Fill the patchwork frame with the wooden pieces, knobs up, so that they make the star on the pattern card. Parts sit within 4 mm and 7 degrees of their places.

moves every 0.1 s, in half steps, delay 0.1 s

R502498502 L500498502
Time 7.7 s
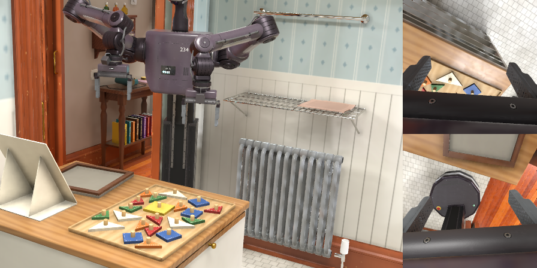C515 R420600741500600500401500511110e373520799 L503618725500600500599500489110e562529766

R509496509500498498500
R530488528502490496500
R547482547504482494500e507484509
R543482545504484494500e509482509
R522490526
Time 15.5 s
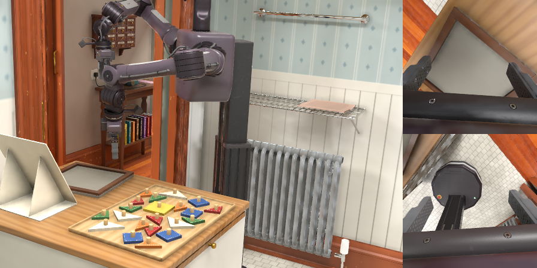C515 R401592799504600498464504593110e430513868 L427640707499595531517530406110e493553656

L575544455504496506500e595528492
L583540454500496506500e598518497
L587536452498496506500
L590530450494496504500
L594526448490496501500e595490518
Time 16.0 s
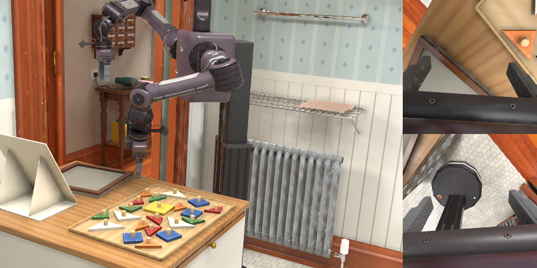C515 R402592799504600498464504593110e430513868 L451653693491594533518534408110e522560654

Re496498494 L596518448488496501500e589478524
L596512450486498499500e582468528
L595506452484498497500e568466533
L589498454484500497500e562460534
L587494458482500495500e556460536
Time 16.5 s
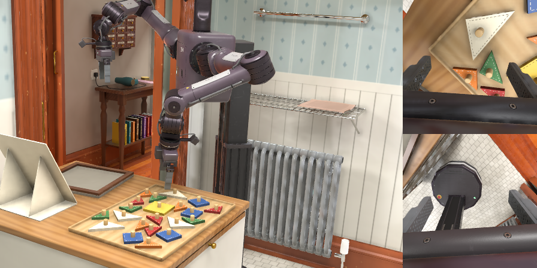C515 R402592799505600498464504593110e430513868 L477657679491597520521522405110e546553662

L581490461482502495500e546458535
L574488467484502493500e536458532
L566486470486502493500e528460530
L556486476486502493500e520466525
L547486481488502493500e515470521
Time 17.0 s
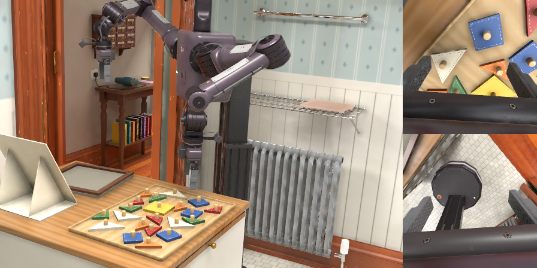C515 R402592799504600498464504593110e430513868 L497654669496600506520507402110e559542672

L537488486492502495500e511478517
L525490490494502498500e507484513
L514494495
L506496500
hold
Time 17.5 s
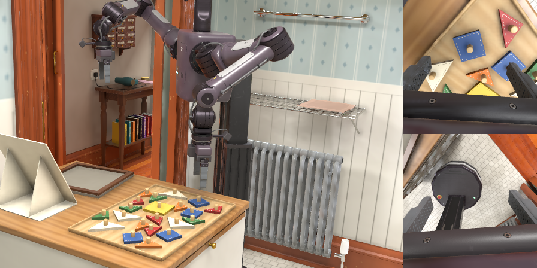C515 R402592799504600498464504593110e430513868 L504652665500600500518500402110e562536677

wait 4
L502498504
hold
hold
L502498502
hold
L502502502498500500460
L502514502498500498460
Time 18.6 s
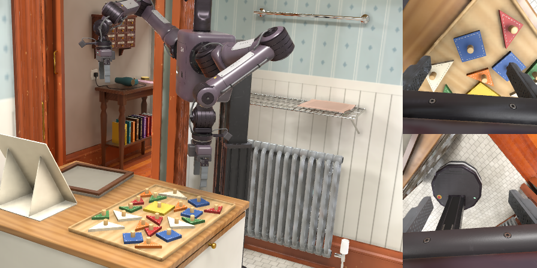C515 R401592799504600498464504593110e430513868 L505652666500600500519500402110e562536678

L502530502500500498460
L502546500
L504548502
L504534502498502500460
L502516502498500500460
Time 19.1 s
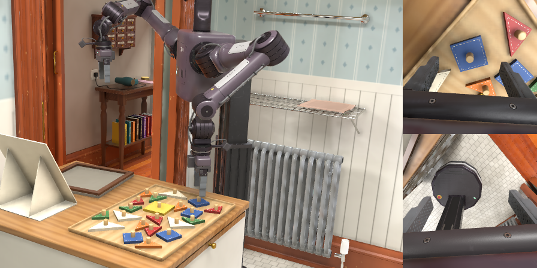C515 R401592798504600498464504593110e430513868 L505662666501600500518500402080e557539672

L502504504500500502460
L502500502500500502466
hold
hold
hold
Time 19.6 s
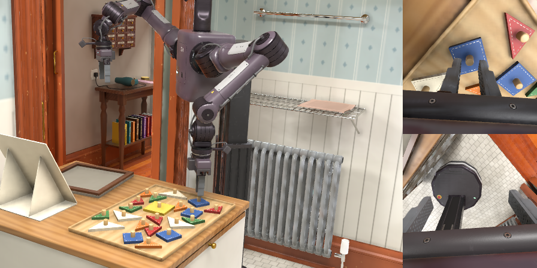C515 R402592799504600498464504593110e430513868 L505663666500600500518500402024e556540671

hold
hold
L500510504
L500522504
L500524502
L502518502
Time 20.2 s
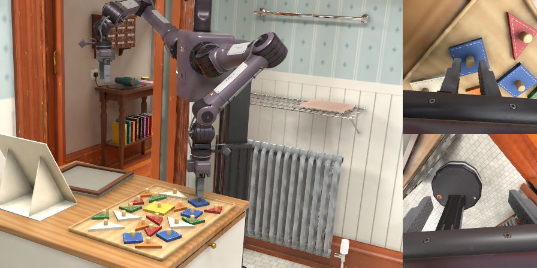C515 R402592799504600498464504593110e430513868 L505665666500600500518500402024e555541670

L502510502
L502506502
hold
hold
L502498502500500500476
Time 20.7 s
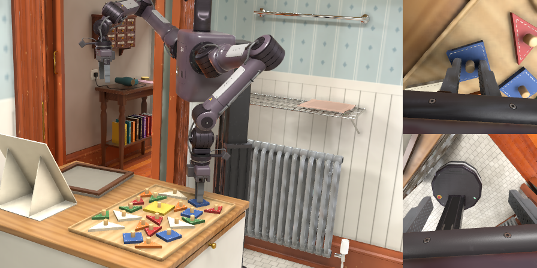C515 R401592799504600498464504593110e430513868 L505669666500600500518500402024e553542668

hold
hold
hold
hold
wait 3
L500484502
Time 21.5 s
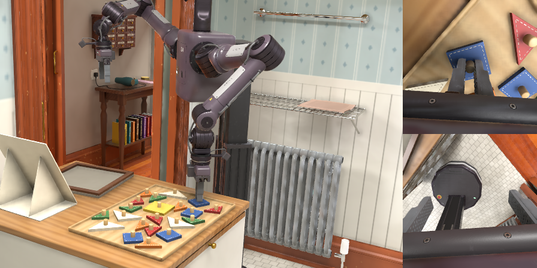C515 R401592799504600498464504593110e430513868 L505669666500600500518500402011e553542668

L500466502
L498454504500502500500e523488520
L492450505
L476462506500506500500
L459478511500508500500
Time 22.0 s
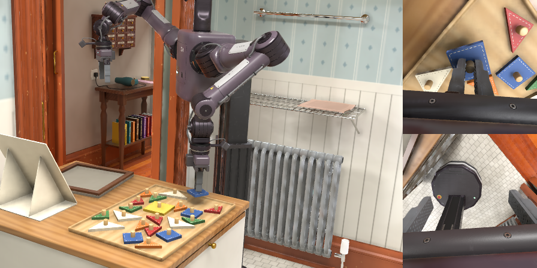C515 R402592799504600498464504593110e430513868 L503659666500600500517500401011e557539672

L437490518500512500500
L422496525500516500500
L415500536500518500500
L411500548500518500500
L412498558500518500500
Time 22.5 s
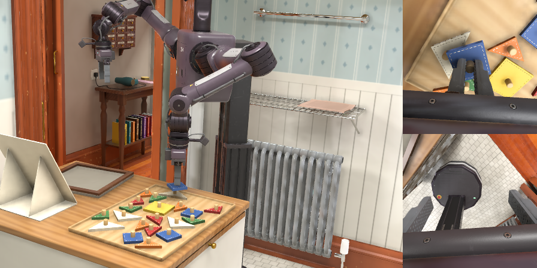C515 R401592798504600498464504593110e430513868 L483658673500600500503500400011e547547663

L418498563498518500500
L427500569500518500500
L433500572500520500500
L435498570500520500500
L433498566500518500500e398544499
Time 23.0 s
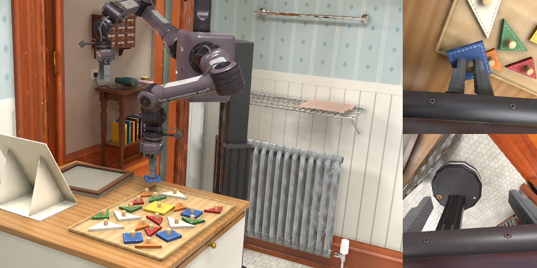C515 R401592799504600498464504593110e430513868 L461658690501600500484500401011e523563655

L428498559500518502500e397534507
L422500555500520502500e393522515
L422500555500518500500e388504521
L420498553500518500500e388488528
L420498553500520500500e391474535
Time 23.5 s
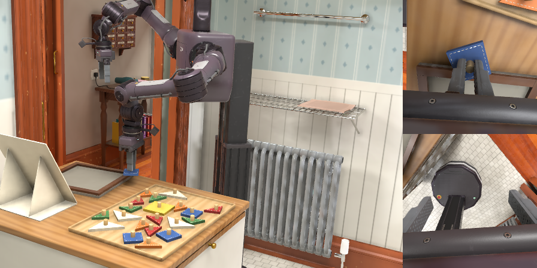C515 R401592799504600498464504593110e430513868 L440658706501600500468500405011e494570657

L422498553500520500500e397470543
L420498553500518502500e404470550
L420498553500518502500e412476556
L420498551500518502500e422488559
L420498551500518500500e427498565
